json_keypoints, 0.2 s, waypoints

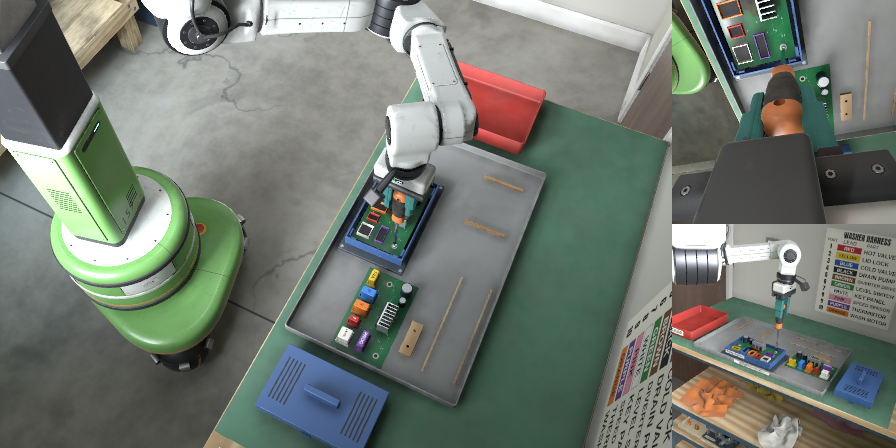R 731 -120 207, 1 3 -100, 97 -25 0, 31. Base. Camera 770 -750 1187, -13 49 -86, 97 24 -1
{"arm": {"points": [730.1, -123.5, 327.2, 706.0, -113.4, 207.3, 755.5, -126.3, 207.2]}, "base": [0.0, 0.0, 0.000]}

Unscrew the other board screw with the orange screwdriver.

{"arm": {"points": [730.1, -119.3, 354.8, 721.5, -112.5, 234.9, 740.5, -118.9, 234.9]}, "base": [0.2, -0.2, 0.000]}
